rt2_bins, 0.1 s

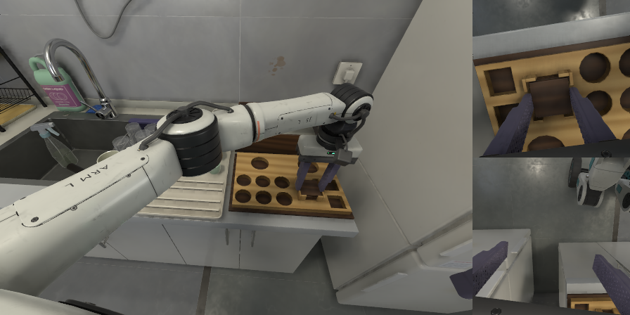R 270 -320 1000, 0 0 -100, 0 100 0, 128. L 515 -113 851, 1 0 -100, -16 99 0, 55. Base. Camera 150 19 1274, 70 17 -69, 23 -97 0

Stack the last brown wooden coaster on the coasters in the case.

0 128 128 128 128 128 128 0 128 128 128 128 128 128 124 128 128 128
